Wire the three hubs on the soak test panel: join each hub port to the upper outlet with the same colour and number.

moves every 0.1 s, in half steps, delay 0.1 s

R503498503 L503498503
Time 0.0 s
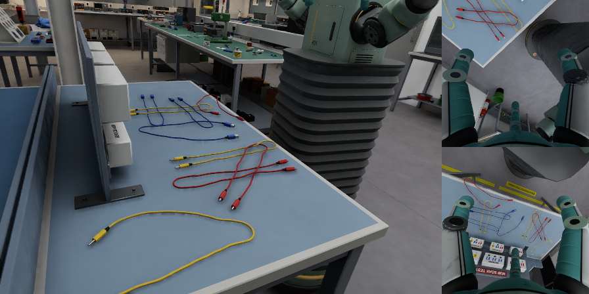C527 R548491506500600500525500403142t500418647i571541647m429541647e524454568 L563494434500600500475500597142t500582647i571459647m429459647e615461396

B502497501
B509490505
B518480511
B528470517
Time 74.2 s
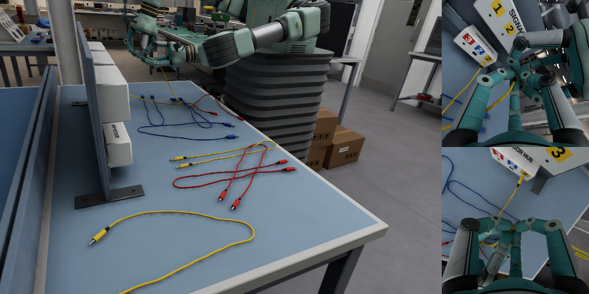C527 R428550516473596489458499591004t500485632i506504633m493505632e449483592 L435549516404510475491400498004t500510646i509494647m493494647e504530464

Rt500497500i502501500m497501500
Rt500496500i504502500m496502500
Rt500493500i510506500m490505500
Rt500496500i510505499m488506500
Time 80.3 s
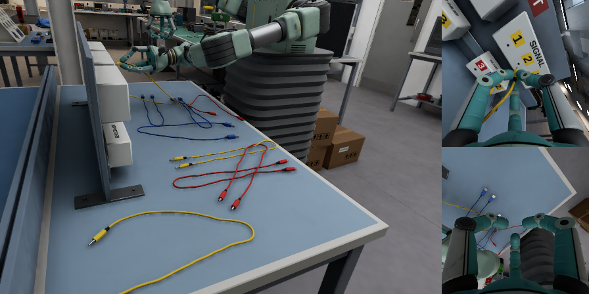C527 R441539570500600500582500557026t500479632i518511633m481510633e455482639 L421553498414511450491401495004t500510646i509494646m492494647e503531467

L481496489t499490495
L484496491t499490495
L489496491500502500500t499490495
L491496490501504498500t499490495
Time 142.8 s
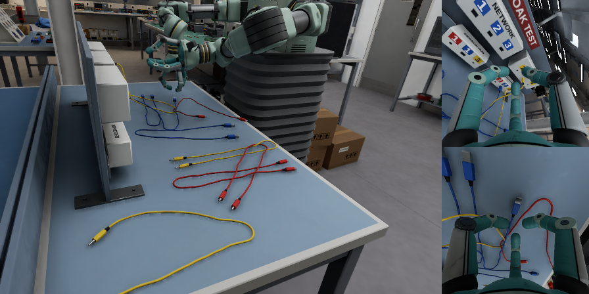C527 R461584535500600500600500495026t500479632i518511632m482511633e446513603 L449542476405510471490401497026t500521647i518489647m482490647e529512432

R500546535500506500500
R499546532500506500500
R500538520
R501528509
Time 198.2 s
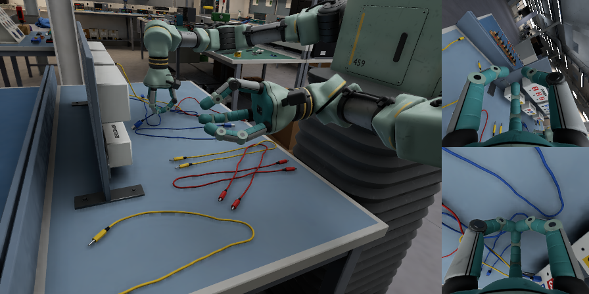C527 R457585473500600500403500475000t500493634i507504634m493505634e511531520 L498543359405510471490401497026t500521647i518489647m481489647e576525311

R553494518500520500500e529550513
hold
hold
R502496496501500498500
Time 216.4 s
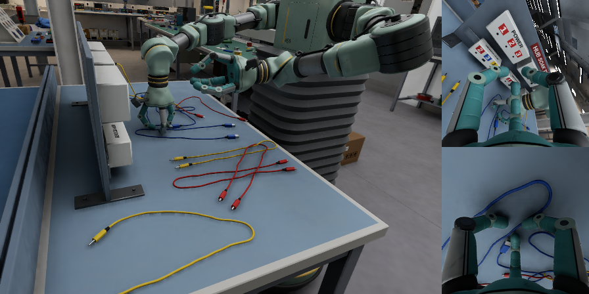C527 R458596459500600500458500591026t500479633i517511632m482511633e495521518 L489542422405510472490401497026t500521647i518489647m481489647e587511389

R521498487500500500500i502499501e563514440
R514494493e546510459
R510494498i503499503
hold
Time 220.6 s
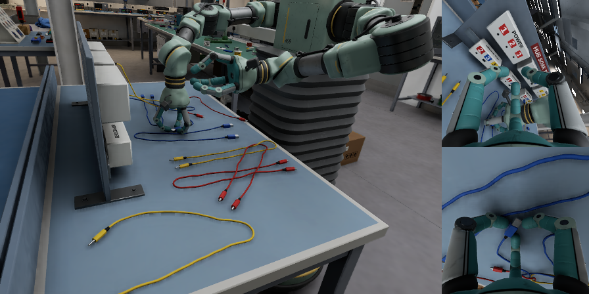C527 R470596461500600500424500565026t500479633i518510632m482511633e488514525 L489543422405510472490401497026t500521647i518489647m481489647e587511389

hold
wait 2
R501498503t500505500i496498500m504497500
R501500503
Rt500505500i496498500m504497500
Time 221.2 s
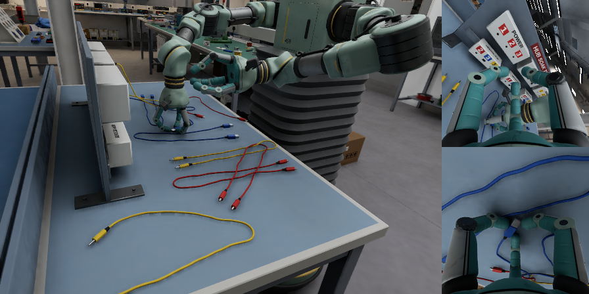C527 R469596460500600500424500565022t500481633i516509633m483510633e488514525 L489543422405510472490401497026t500521647i518489647m481489647e587511389

Rt500499500i496497500m500500499
Rt500502498i496498498m504497497
Rt500506496i492495494m509495494
Rt500509495i490494492m512493492
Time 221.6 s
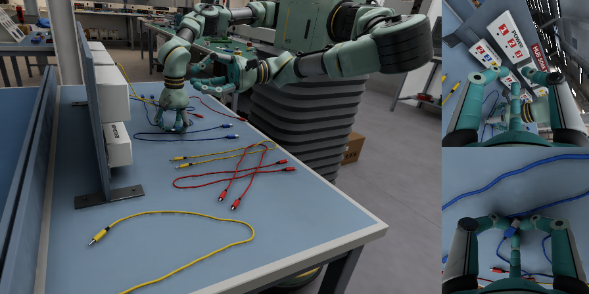C527 R469597460500600500424500565017t500482632i512508632m486509632e489514525 L489543422405510472490401497026t500521647i518489647m481489647e587511389

Ri492494494m510493494
hold
Rt500508496
Rt500509496m504493496
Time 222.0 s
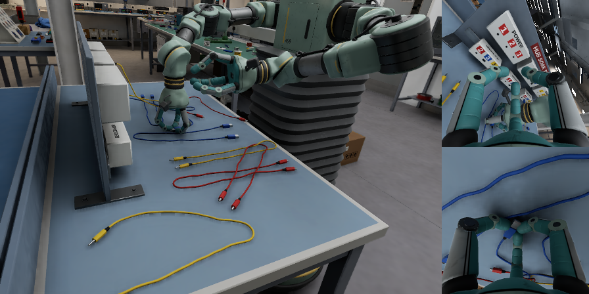C527 R469597460500600500424500565009t500483632i508507630m493509629e489514525 L489543422405510472490401497026t500521647i518489647m481489647e587511389

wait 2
R502490505
R506482507t500509496i494494495m504492496
R514474519
R526468531500502500500 L499496506
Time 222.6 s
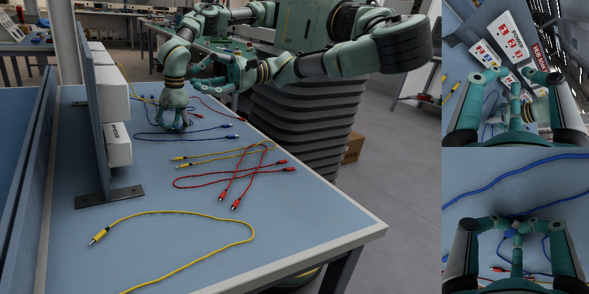C527 R469596461500600500424500565009t500484632i508507630m493509630e488513525 L489543422405510472490401497026t500521647i518489647m481489647e587511389

R531450539499508502500 L498496521
R530430537499516502500 L490496544
R517400527498526504500 L479496578
R501380522498534504500 L470498609
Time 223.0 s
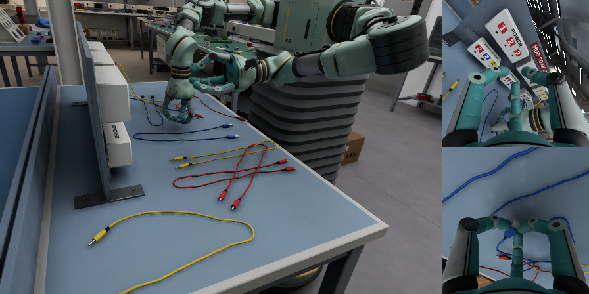C527 R474588466499600499427500568009t500484632i508507630m493509630e483506533 L488542425405510472490401497026t500521647i518489647m481489647e584512390

R475374528498540506500 L464498628e374546561
R453382543498542506500 L464498635e372554575
R432398558495542507500 L463496637499500502500e378558587
R421412566496540505500 L463496637e388566598
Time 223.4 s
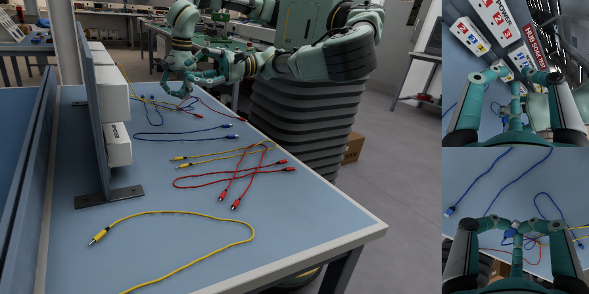C527 R471568470495600499444499583009t500484632i508507630m493509630e481491540 L482542444405510472490401497026t500521647i518489647m481489647e565519399

R421426568496538505500 L464496635e398564604
R428436561498532506500 L466496629e410556607
R447452547498524504500 L471496614e427546599
R465466531498516504500 L477496595e444534585
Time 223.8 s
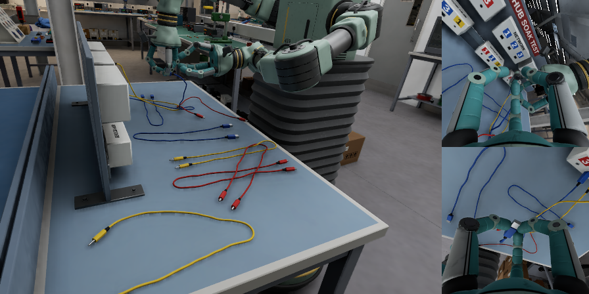C527 R457554481492600497465500594009t500484632i508507630m493509630e479483551 L475542468405510472491400497026t500521647i518489647m481489647e546531417

L485496565e462520562
R496492505 L491496542e477510538
L496496520e488498517
Le494494504
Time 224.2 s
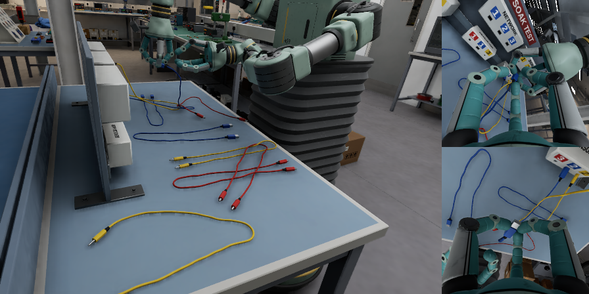C527 R452550485490599497471500596009t500484632i508507630m493509630e479481554 L471542482405510471491400497026t500521647i518489647m481489647e538537430

hold
hold
hold
hold
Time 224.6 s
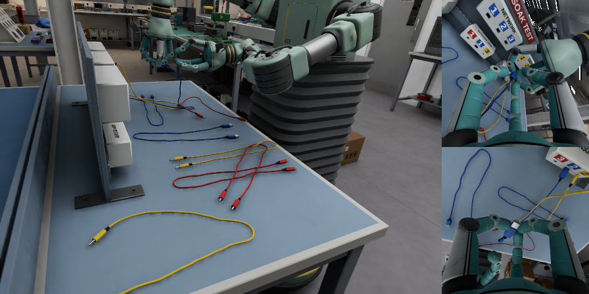C527 R452550485490599497471500596009t500484632i508507630m493509630e479481554 L471542482405510472491400497026t500521647i518489647m481489647e537537431

hold
hold
L504498500
R504498500 L505498498
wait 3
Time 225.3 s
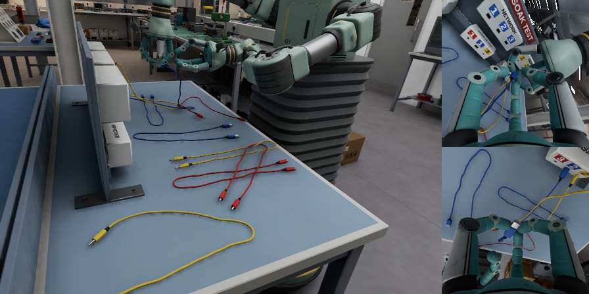C527 R452550485490599497471500596009t500484632i508507630m493509630e479481553 L471542482405510472491400497026t500521647i518489647m481489647e538537430

hold
L499500508499500502500
L494504515498502504500
L484514526495504507500
L475522528492504508500
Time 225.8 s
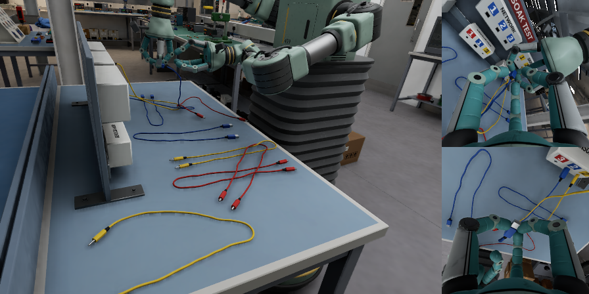C527 R452550485490599497471500596009t500484632i508507630m493509630e479481553 L470543483404508472492400498026t500521647i518489647m481489647e537537431

L467530521492504508500
L464530508493504506500
L466520498496504505500
L470506494
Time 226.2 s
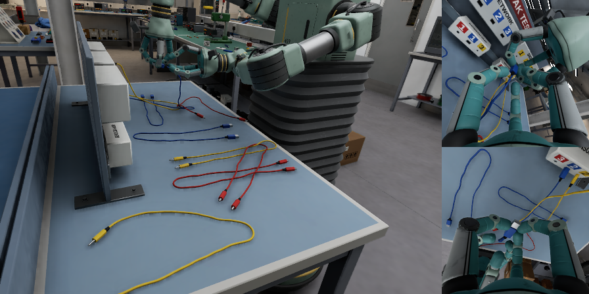C527 R452550485490599497471500596009t500484632i508507630m493509630e479481553 L464548487403503474496400503026t500521647i518489647m481489647e535536434

L476498494
L483496495e491474501
L488496497
hold
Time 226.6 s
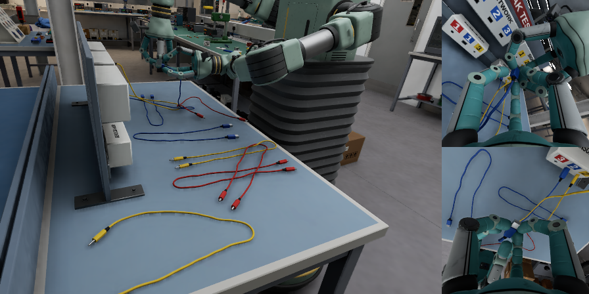C527 R452550485490599497471500596009t500484632i508507630m493509630e479481553 L459549485403502475497400503026t500521647i518489647m481489647e533533434

L498498499
hold
hold
hold
Lt500495500i497502500m504502500
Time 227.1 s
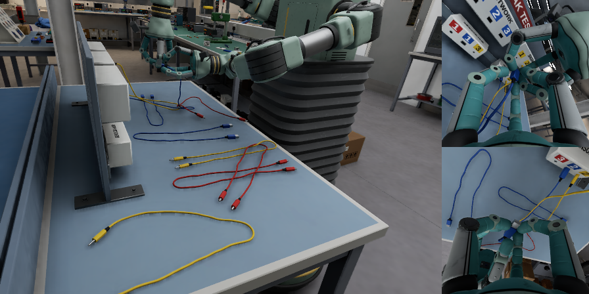C527 R452550485490599497471500596009t500484632i508507630m493509630e479481553 L458549485403502475497400503026t500521647i518489647m481489647e533531435

Lt500494500i496503500
Lt500494500i496503500m505503500
Lt500494500i496503500m505503500
Lt500494500i495502500m505503500
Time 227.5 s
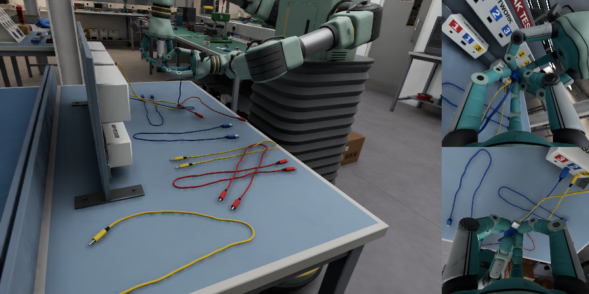C527 R452550485490599497471500596009t500484632i508507630m494509630e479481553 L458549485403502475497400503016t500515647i515492647m485491647e533531435

Lt500494499i495502500m501501499
Lt500494500i499500500m500500499
Lt500497498i495502497m506504497
Lt500493496i489507494m514508494
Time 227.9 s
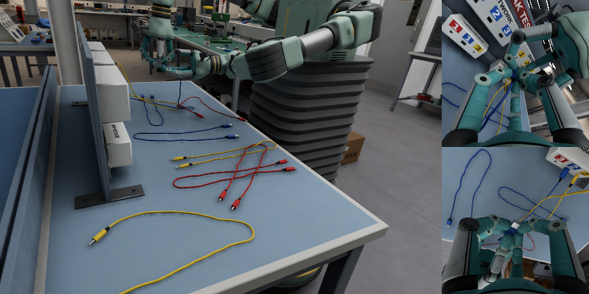C527 R452550485490599497471500596009t500484632i508507630m494509630e479481553 L458549485403502475497400503011t500509648i513492648m485491647e533531435

Lt500491494i486509491m517510491
Li486508492
hold
Lt500491495i486507492
Li485507492m516508491
hold
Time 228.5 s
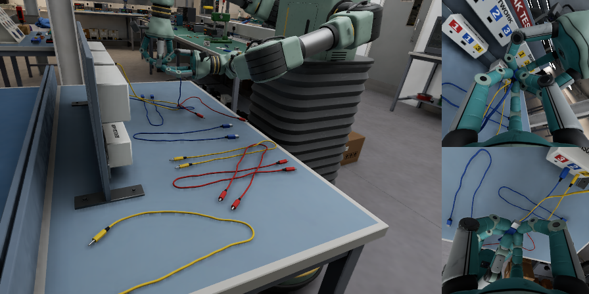C527 R452550485490599497471500596009t500484632i508507630m494509630e479481553 L458549485403502475497400503008t500508646i512494646m487493647e533531435

Lt500490495i484507491m517509491
Lm517509490
hold
Lt500490494i483508490
Lm518510489
Rt500507496i496495496m504495496 Lt500489494m519510489
Rt500502499i499498499m501498499 Li482508489
Rt500499500i501500500m499500500
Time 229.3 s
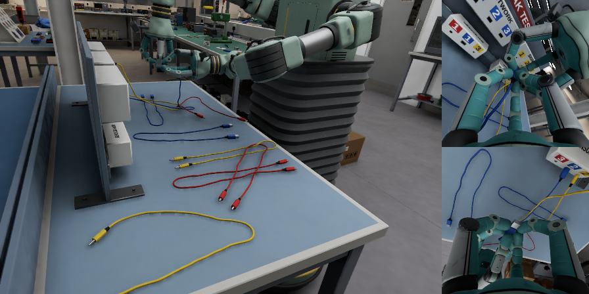C527 R452550485490599497471500596009t500484632i508507630m494509630e479481553 L458549485403502475497400503007t500508646i512494646m487493647e533531435

Rt500498500i502501500m498501500 Lt500489494i481509489m520510488
Rt500497500i503502500m496502500
Rt500496500i504502500m495503501
Rt500496500i508503501m490503502
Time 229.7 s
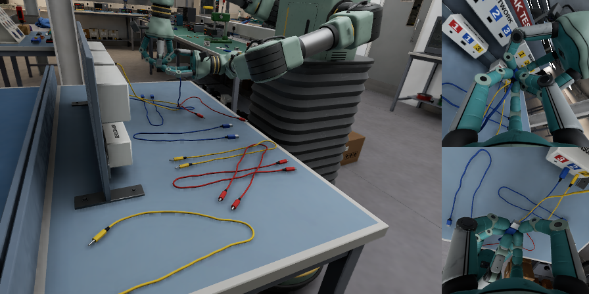C527 R452550485490599497471500596014t500481633i510509631m492510630e479481553 L458549485403502475497400503007t500507646i512494646m488493647e533531435

Rt500499500i507501501m489502503
Ri505501501m489502503
R504498500i503500501m489501504 Li480507488
Rm491499503
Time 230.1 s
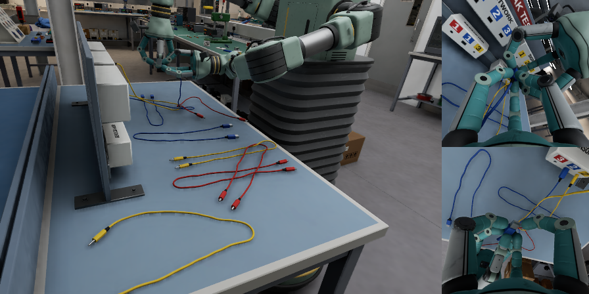C527 R452550485490599497471500596025t500479633i517511632m484513631e479481553 L459549485403502475497400503007t500507646i513495646m489491647e533531434

Rm492498503
Rm493497503 Li479506488m518513489
R502496501m493497503
R497490501m494497503
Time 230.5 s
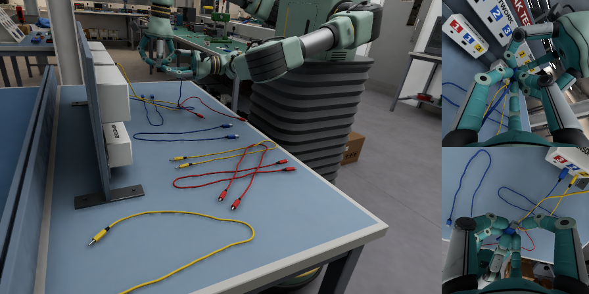C527 R452550485490599497471500596027t500479633i518511632m481513632e479481553 L459549485403502475497400503007t500507646i513495646m489491647e533531434

R490482502m494496503
R486472507m496497502 Li478505488m517513488
R486456529
R488442554m502500499
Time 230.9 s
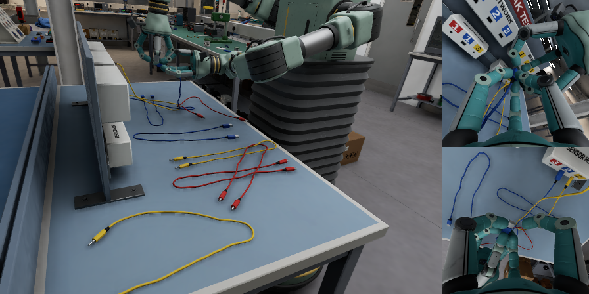C527 R449547485490600497471500596029t500479633i518511632m476509635e479480553 L458549485403502475497400503007t500507646i512493646m488493647e533531434

R495440576m505501498 Li479507488m520510488
R501448583m505501498
R504464571m504501499
R505476550 Li480508488m522508487
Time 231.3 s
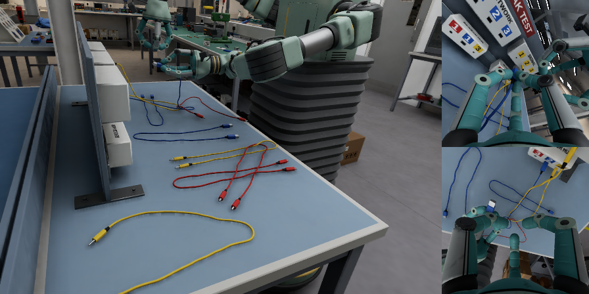C527 R448538498490599497471500596027t500479633i518511632m480510633e479473564 L458548485403502475497400503007t500507646i511492646m487494647e533531435

hold
R503494508
hold
hold
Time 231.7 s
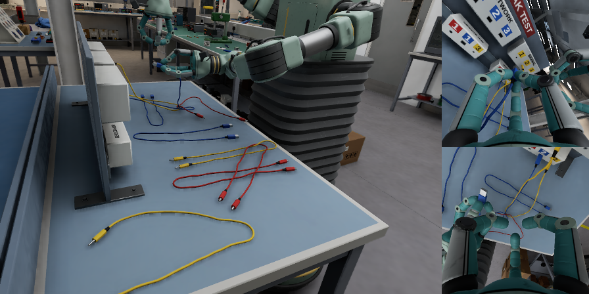C527 R448536503490599497471500596026t500479633i518511632m482510633e479471570 L458549485403502475497400503007t500507646i511492646m487494647e533531435

Li481509488m522507488
L504496502
hold
hold
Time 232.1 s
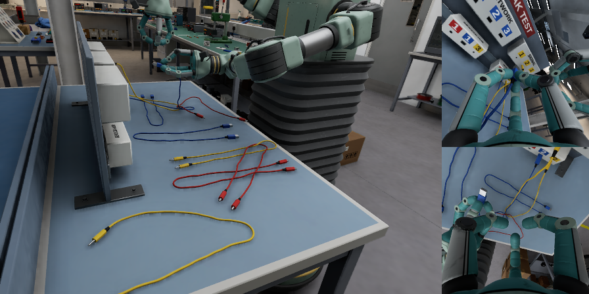C527 R448536503490599497471500596026t500479633i518511632m482510633e479471570 L458549485403502475497400503007t500507646i511493646m488493647e533531435

R513498514503486499500
R525500533503470497500 L503496497
R544502565506442496500 L504494480501496494500t500490495i479507488
R558504588506420496500 L506488457503492488500
